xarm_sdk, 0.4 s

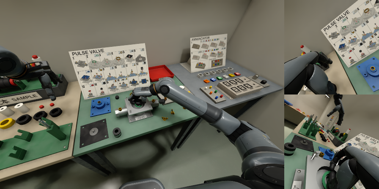R 522 -21 73, 1 37 -93, 32 88 36, 0, tips 18 36 107, 24 52 109, 6 45 65, -13 42 58. L 520 328 234, 1 -1 -100, -97 -26 0, 96, tips 17 13 122, 29 -106 123, 6 -107 125, -18 -107 121. Base. Head -8 45. Camera 130 -11 537, 70 -10 -71, -14 -99 0
right.set_servo_cartesian([521.7, -20.8, 72.6, 158.8, -6.1, 162.6])
right.set_gripper_position(0)
right.move_thumb(17.8, 36.4, 107.5)
right.move_index(24.4, 52.5, 109.1)
right.move_middle(5.6, 44.8, 65.1)
right.move_ring(-13.4, 42.1, 58.4)
left.set_servo_cartesian([520.3, 328.1, 234.1, -179.8, -0.5, -75.1])
left.set_gripper_position(850)
left.move_thumb(16.9, 12.6, 122.0)
left.move_index(29.1, -106.0, 123.5)
left.move_middle(5.6, -106.9, 124.6)
left.move_ring(-18.0, -107.0, 121.0)
base.move(0.0, 0.0, 0.0)
head.move(-7.9, 45.0)

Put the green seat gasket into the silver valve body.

right.set_servo_cartesian([521.5, -18.2, 71.4, 158.8, -6.2, 162.6])
right.move_thumb(19.5, 41.0, 105.4)
right.move_index(24.5, 49.7, 106.7)
right.move_middle(5.6, 44.9, 65.1)
right.move_ring(-13.3, 42.1, 58.3)
left.set_servo_cartesian([520.8, 328.2, 233.8, -179.8, -0.5, -75.1])
head.move(-8.0, 45.0)
